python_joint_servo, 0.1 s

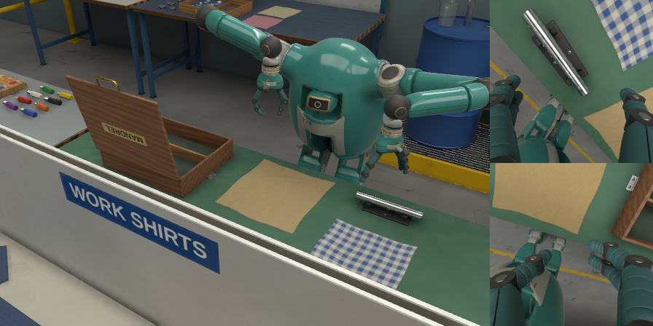R joints 138 68 -91 129 -59 80 -26, 326 -116 226, 0 -1 -100, 36 -93 1, 48, tips 0 -35 146, 12 30 147, -12 30 147. L joints 79 99 -53 127 -76 88 12, 370 329 142, -1 0 -100, 79 -61 -1, 126, tips 0 75 145, 12 -74 147, -12 -74 147. Torso joints 441. Base. Camera 1605 608 983, -70 -45 -56, -54 84 -2
right.servo_j([2.405, 1.194, -1.580, 2.260, -1.030, 1.392, -0.456])
right.gripper.move(0.048)
right.move_thumb(0.000, -0.035, 0.146)
right.move_index(0.012, 0.030, 0.147)
right.move_middle(-0.012, 0.030, 0.147)
left.servo_j([1.382, 1.727, -0.920, 2.212, -1.332, 1.530, 0.209])
left.gripper.move(0.126)
left.move_thumb(0.000, 0.075, 0.145)
left.move_index(0.012, -0.074, 0.147)
left.move_middle(-0.012, -0.074, 0.147)
torso.move(0.441)
base.move(0.000, 0.000, 0.000)

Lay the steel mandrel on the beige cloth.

right.servo_j([2.405, 1.174, -1.691, 2.283, -1.097, 1.296, 0.002])
right.gripper.move(0.033)
right.move_thumb(0.000, -0.029, 0.145)
right.move_index(0.012, 0.024, 0.145)
right.move_middle(-0.012, 0.023, 0.145)
left.servo_j([1.344, 1.804, -0.936, 2.202, -1.325, 1.479, 0.262])
torso.move(0.442)
